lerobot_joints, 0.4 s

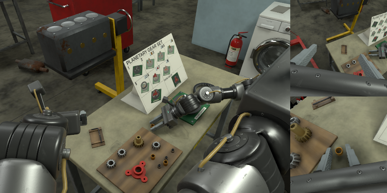R joints 27 27 -56 98 -24 -33 -135, 526 -41 18, 51 59 -62, 75 -66 0, 35. L joints 51 87 -29 132 -55 -3 -77, 491 382 403, 72 -40 -56, -53 -84 -8, 110. Torso joints 824. Base. Camera 45 527 821, 53 -56 -64, -72 -69 1
{"right_j1.pos": 26.5, "right_j2.pos": 27.2, "right_j3.pos": -56.4, "right_j4.pos": 98.2, "right_j5.pos": -23.7, "right_j6.pos": -33.0, "right_j7.pos": -134.6, "right_grip.pos": 32, "left_j1.pos": 50.9, "left_j2.pos": 86.9, "left_j3.pos": -28.5, "left_j4.pos": 132.3, "left_j5.pos": -54.6, "left_j6.pos": -3.1, "left_j7.pos": -77.3, "left_grip.pos": 100, "t1.pos": 823.6, "forward.pos": 0.0, "left.pos": 0.0, "turn_left.pos": 0.0}

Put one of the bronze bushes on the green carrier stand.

{"right_j1.pos": 26.5, "right_j2.pos": 27.2, "right_j3.pos": -56.4, "right_j4.pos": 98.2, "right_j5.pos": -23.7, "right_j6.pos": -33.0, "right_j7.pos": -134.6, "right_grip.pos": 0, "left_j1.pos": 50.8, "left_j2.pos": 86.9, "left_j3.pos": -28.5, "left_j4.pos": 132.3, "left_j5.pos": -54.5, "left_j6.pos": -3.1, "left_j7.pos": -77.4, "left_grip.pos": 100, "t1.pos": 823.6, "forward.pos": 0.2, "left.pos": 0.0, "turn_left.pos": 0.0}
